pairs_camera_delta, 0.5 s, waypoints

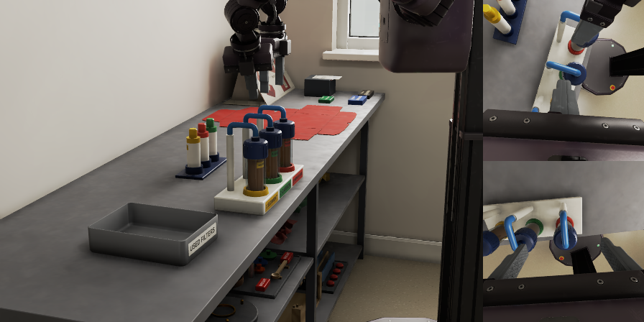R 78 -196 1880, 1 96 27, 36 -26 90, 110. L 29 -162 1756, 14 77 62, 99 -4 -17, 0. Base. Camera 582, -1 -96 -27

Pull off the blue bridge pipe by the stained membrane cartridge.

R: position x=-1 y=+1 z=+0 rotation rx=+0.1 ry=-0.1 rz=+0.3 | L: position x=+3 y=-9 z=+13 rotation rx=+2.2 ry=+10.9 rz=+6.7 grip=+1 | base forward=+0 left=+0 turn_left=+0.0
